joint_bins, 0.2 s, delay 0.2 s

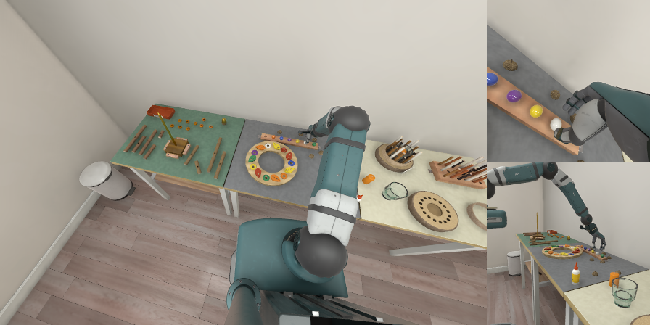R joints 16 65 79 0 0, 717 -168 61, 0 0 -100, 96 -27 0, 37, tips 15 21 124, 24 73 126, 7 73 125. Torso joints 715. Base. Camera 9 178 873, 53 4 -85, 7 -100 0

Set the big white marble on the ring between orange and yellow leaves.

128 133 125 125 128 61 128 129 128 128 125 128 128 126 128 128 128 128 128
